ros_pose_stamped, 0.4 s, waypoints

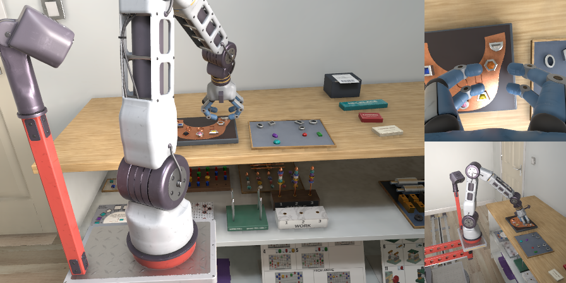R 749 -169 62, 36 -2 -93, -6 -100 0, 36, tips 18 -26 131, 18 26 131, -18 26 130, -18 -26 130. Base. Camera -352 -149 518, 89 2 -45, -1 -100 -5
pose: {position: {x: 0.7490, y: -0.1689, z: 0.0623}, orientation: {x: 0.983, y: -0.032, z: 0.183, w: 0.004}}
gripper: {position: 0.0360}
thumb: {thumb_x: 0.0184, thumb_y: -0.0261, thumb_z: 0.1309}
index: {index_x: 0.0184, index_y: 0.0260, index_z: 0.1305}
middle: {middle_x: -0.0184, middle_y: 0.0258, middle_z: 0.1304}
ring: {ring_x: -0.0184, ring_y: -0.0260, ring_z: 0.1304}
base: {forward: 0.0000, left: 0.0000, turn_left: 0.000}

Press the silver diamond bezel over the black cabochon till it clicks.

pose: {position: {x: 0.7782, y: -0.2791, z: 0.0623}, orientation: {x: 0.931, y: -0.317, z: 0.170, w: 0.059}}
gripper: {position: 0.0357}
thumb: {thumb_x: 0.0184, thumb_y: -0.0260, thumb_z: 0.1307}
index: {index_x: 0.0184, index_y: 0.0262, index_z: 0.1306}
middle: {middle_x: -0.0184, middle_y: 0.0259, middle_z: 0.1303}
ring: {ring_x: -0.0184, ring_y: -0.0259, ring_z: 0.1303}
base: {forward: 0.0000, left: 0.0005, turn_left: 0.000}
